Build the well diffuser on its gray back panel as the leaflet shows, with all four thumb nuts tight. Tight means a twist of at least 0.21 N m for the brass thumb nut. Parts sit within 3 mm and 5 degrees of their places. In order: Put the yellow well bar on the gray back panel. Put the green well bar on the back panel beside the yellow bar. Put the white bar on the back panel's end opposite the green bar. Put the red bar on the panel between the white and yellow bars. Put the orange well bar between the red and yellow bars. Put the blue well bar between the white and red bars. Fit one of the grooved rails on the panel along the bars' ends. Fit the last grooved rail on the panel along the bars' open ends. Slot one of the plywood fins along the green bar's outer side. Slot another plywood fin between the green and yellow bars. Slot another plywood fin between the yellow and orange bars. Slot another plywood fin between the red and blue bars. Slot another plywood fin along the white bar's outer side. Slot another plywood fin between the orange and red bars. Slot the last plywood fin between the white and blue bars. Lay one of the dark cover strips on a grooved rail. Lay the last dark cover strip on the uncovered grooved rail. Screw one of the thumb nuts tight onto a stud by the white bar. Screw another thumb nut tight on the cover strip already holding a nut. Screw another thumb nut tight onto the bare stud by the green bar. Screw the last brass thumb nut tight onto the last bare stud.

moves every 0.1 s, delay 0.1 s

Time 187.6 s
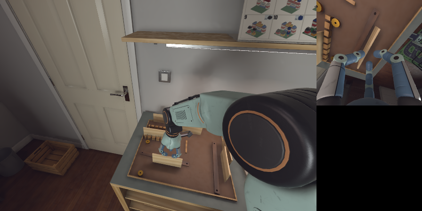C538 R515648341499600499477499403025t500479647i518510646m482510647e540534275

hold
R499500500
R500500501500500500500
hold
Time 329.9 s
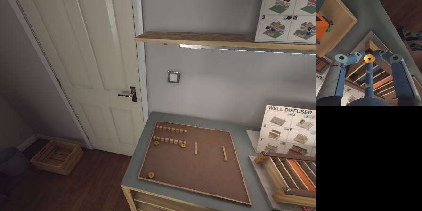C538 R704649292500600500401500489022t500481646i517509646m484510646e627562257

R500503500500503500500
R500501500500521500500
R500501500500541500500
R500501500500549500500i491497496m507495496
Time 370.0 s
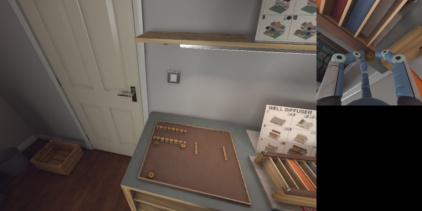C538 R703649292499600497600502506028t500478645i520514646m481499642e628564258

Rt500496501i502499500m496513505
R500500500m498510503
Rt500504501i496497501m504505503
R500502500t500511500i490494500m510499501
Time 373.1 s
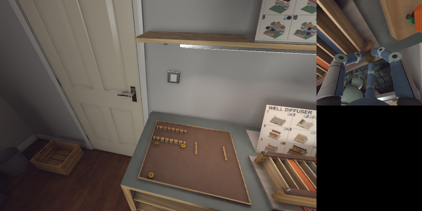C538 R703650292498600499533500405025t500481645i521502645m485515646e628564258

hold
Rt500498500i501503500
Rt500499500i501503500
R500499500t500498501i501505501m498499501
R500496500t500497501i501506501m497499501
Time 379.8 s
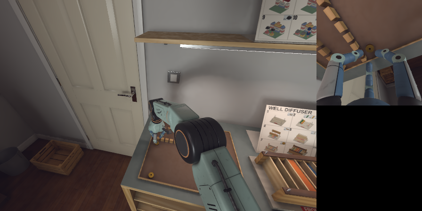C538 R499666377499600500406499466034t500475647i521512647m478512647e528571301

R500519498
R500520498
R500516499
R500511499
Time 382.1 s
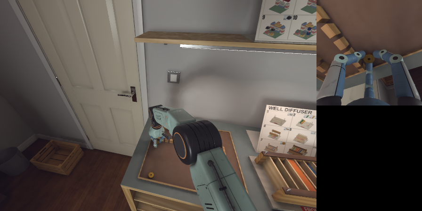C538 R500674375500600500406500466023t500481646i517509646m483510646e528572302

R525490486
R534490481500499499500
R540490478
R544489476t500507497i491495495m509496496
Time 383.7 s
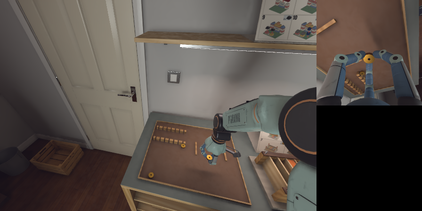C538 R576654334499600500407500462022t500481646i516509646m483510646e565531272

R545489475499499499500
R546489475
R546489475
R545489475
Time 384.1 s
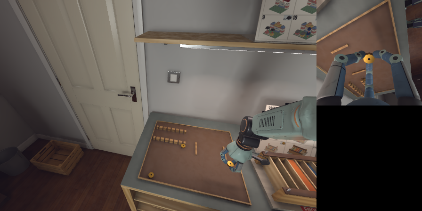C538 R596649323499600500408500461022t500481646i516509646m483510646e571527264

R545488475500499499500
R546488475
R545489475
R544489476
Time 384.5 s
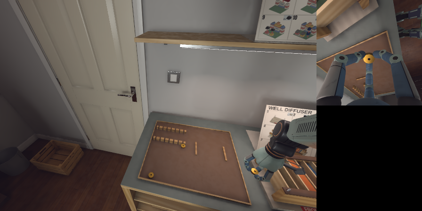C538 R614644313500600501408500461022t500481646i516509646m483510646e577525257

R541490477499499499500
R536491480
R529493485
R521495489
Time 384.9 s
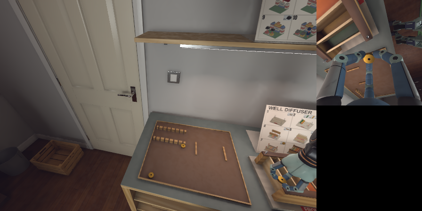C538 R631640304500600500408500460022t500481646i516509646m483510646e582525254

R515496492
R509497495
R504499498
hold
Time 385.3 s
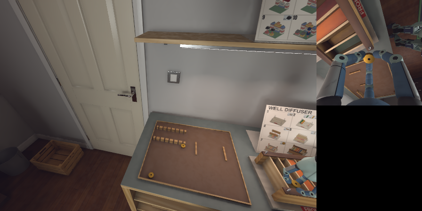C538 R637639301500600500408500460022t500481646i516509646m483510646e584525253

hold
hold
hold
R500507499
R500514499
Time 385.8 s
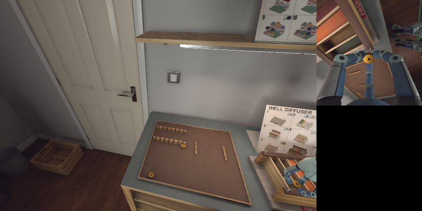C538 R637640301500600500408500460022t500481646i516509646m483510646e584525254

R501515499500500501500
R500513499
R500510499
R500507499
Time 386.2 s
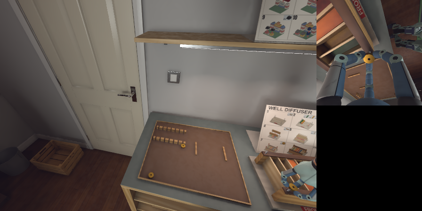C538 R637646300499600500408499460022t500481646i516509646m483510646e587527256

R500505500
R500504500
R500503500
Rt500508496i490495495m509494495
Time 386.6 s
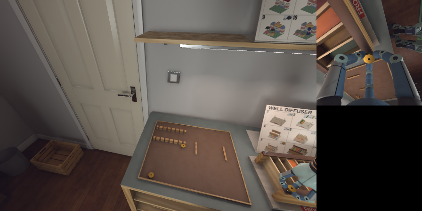C538 R637648300500600500408500460022t500481646i516509646m483510646e587528256

hold
hold
R500501500t500505498i494496497m506496497
R500503500m507496497
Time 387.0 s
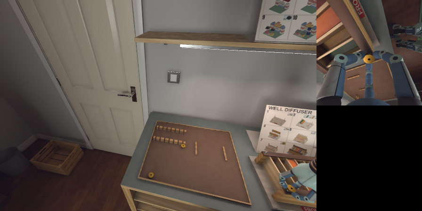C538 R637648300500600500408500460022t500481646i516509646m483509646e588528257

R500504500
R500503500500504500500
R500502500500523500500
R500501500500543499500
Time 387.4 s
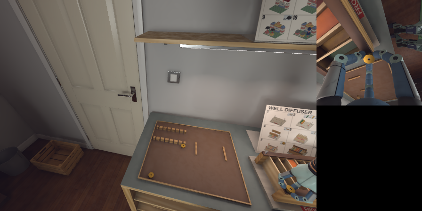C538 R637649300500600500403500475022t500481646i517509646m483510646e588528257

R499501500499551499500
R499501500500553500500t500507497i491496496m508494496
R499501500500553500500t500508497i490496496m509494496
R499500499500553500500m510494495
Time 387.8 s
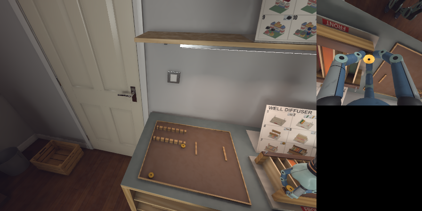C538 R636649300500600499414501551022t500481646i516509646m483510646e588528257

R499501500500553499500i490495496
R499501500500554499500
R499500500500553500500
R499501500500553500500
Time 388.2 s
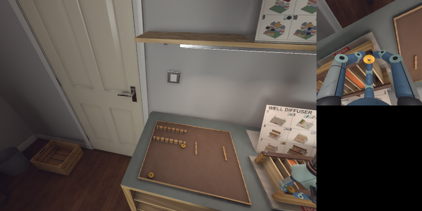C538 R636649300501600499478502598022t500482646i516509646m483510646e588528257

R499501500500553500500
R499501500500553500500
R500501500500554500500
R500501501500553499500
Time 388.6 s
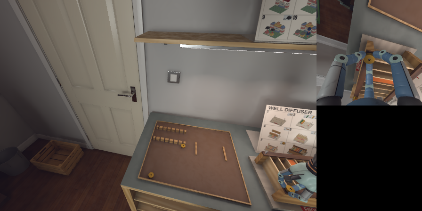C538 R636649300500600498564502577022t500482646i516509646m483510646e588529258

R500501501499553499500
R500501500500553500500
R500501500500552500500
R500501500500553499500
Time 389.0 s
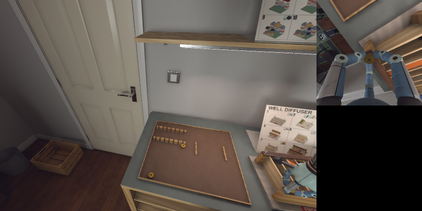C538 R636649301499600498599501517022t500482646i516509646m483510646e588529258

R500501500500554499500
R500501500500553500500
R500501500500554500500
R500501500500554499500
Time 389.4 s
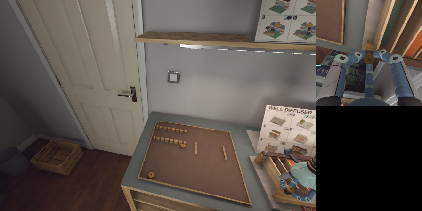C538 R636649301498600498572500431022t500482646i516509646m483510646e589529258

R500501499500554499500
R500501499500553499500
R500501499500554500500
R500501499500552500500
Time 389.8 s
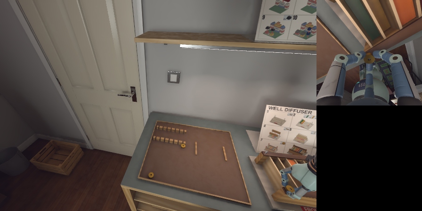C538 R637649301499600499510500401022t500482646i516509646m483510646e589529258

R500501499500554499500i489496495m509492496
R500501499500550499500
R500501500500530500500
R500501500499510500500
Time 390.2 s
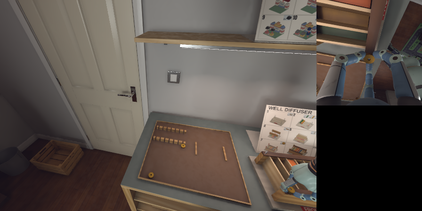C538 R637649300499600500446500416022t500482646i516509646m483510646e589529257

hold
R500501500500500500500
hold
Rt500506497i492496496m508495496
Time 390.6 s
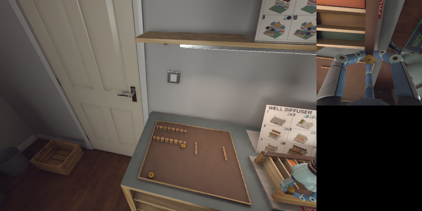C538 R637649300499600500444499417022t500482646i516510646m483509646e589529257

R500500500t500502499i497499499m503498499
R500498500500495500500t500499500i501501500m499501500
R499498500500477500500t500497500i503502500m497502500
R499499500500457501500t500495500i504502500m496503500
R499500500500448501500t500494500i505502500m495503500
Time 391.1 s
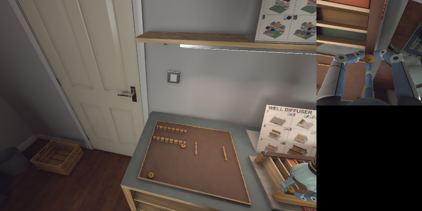C538 R637649300499600499475499403028t500478646i518511646m480511646e588529257

R500500500500446501500m497502500
R500500500500447500500t500498500
R500500500500446500500
R500500500500446501500
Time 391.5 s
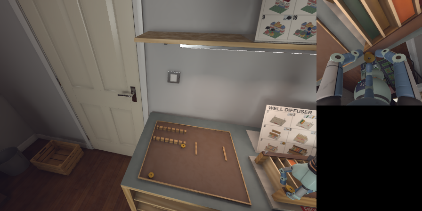C538 R636649300499600498554499416036t500474646i522513646m477513646e588529258

R500500500500447501500
R500500500500447501500
R500500500500447501500
R500501500500448501500
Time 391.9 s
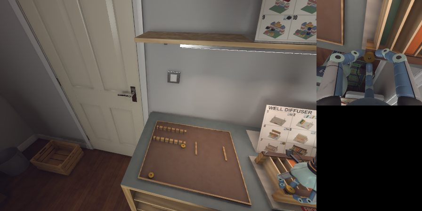C538 R636649300499600498596500472036t500474646i522513646m477513646e588529258

R500500500500447501500
R500500500500446501500
R500500501500446501500
R500500500500446501500
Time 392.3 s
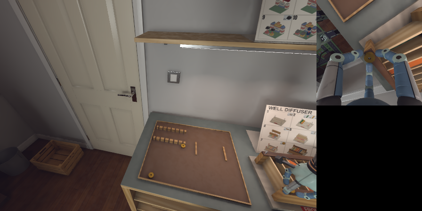C538 R636649300499600497586502550036t500474646i522513646m477513646e588529258

R500500500500447500500
R500500500500447500500
R499500500500447501500
R500500500500446501500
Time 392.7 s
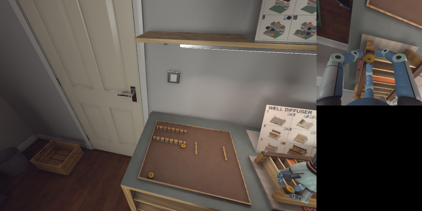C538 R636649300501600498522502598036t500474646i522513646m477513646e588529258

R500500500500447501500
R500500500500447501500
R500500500500447500500
R500500500500447500500
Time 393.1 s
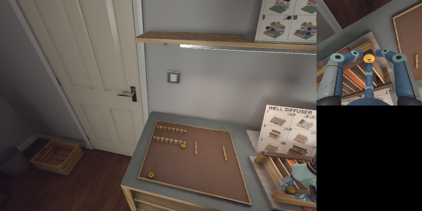C538 R636649300501600499436501577036t500474646i522513646m477513646e588528257

R500500500500447501500
R500500500500447501500
R500500500500447500500
R500500500500447500500
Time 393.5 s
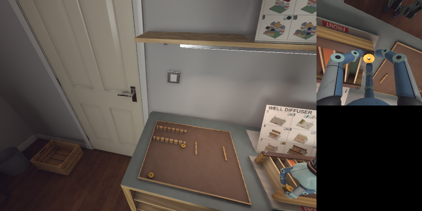C538 R636649300500600499400500507036t500474646i522513646m477513646e588528257

R500500500500450501500
R500500500500469501500
hold
hold
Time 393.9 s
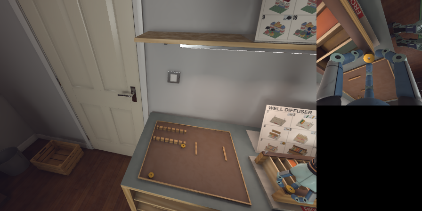C538 R636649300499600499409499460036t500474646i522513646m477513646e588529257

hold
Rt500510500i496498500m509495500
R501500500
Rt500505500i496498500m504498500
Rt500499500i496498500m501499500
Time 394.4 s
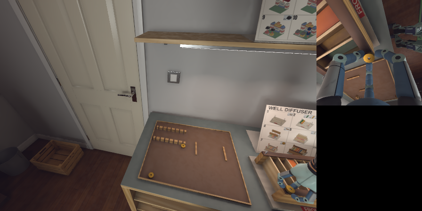C538 R637649301499600500408499460025t500480647i519511646m483510647e588529257

Ri496498500
Ri496497500
Rt500505498i497498498m505498498
Rt500509497i494497497m509496496
Rt500512496i491495495m512494494
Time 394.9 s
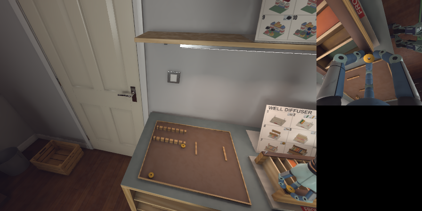C538 R637649300499600499408499460023t500480647i517510646m483510647e588529257

Rt500509497i492496496m510494495
Rt500506497i494496496m508495496
hold
R499500499500512500500i494496497
R500500499500533499500
R500500499500548499500
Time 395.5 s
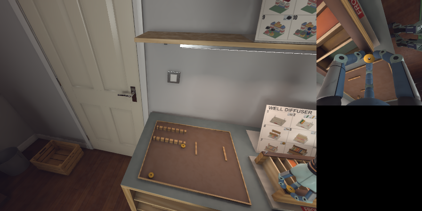C538 R637649300500600499402500482023t500480646i517509646m484510646e588529257

R500500500500553499500t500508497i492497497m508494496
R500500500500553500500t500509497i491497497m509493496
R500500500500553500500i490496496m510493495
R500500500500554499500
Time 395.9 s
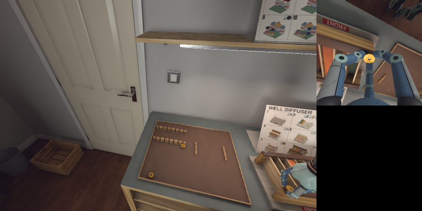C538 R637649300500600499414501551022t500481646i517509646m484510646e588529257

R499500500500554499500t500509496i490495495
R499500500500554500500
R500500500500553500500
R500500500500554499500
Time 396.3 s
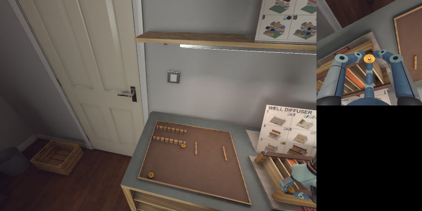C538 R636649300500600498489502599022t500481646i517509646m484510646e588529258

R500500500500552499500
R500500500500553500500
R500500500500553500500
R500500500500553499500i490496495m510492494
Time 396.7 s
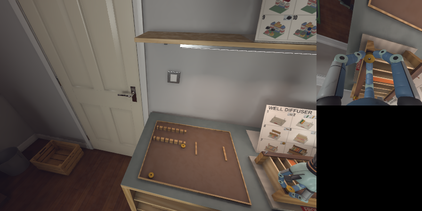C538 R637649300500600498556502583022t500481646i517509646m484510646e588529258

R500500500500554499500
R500500500500553500500
R500500500500553500500
R500500500500553499500
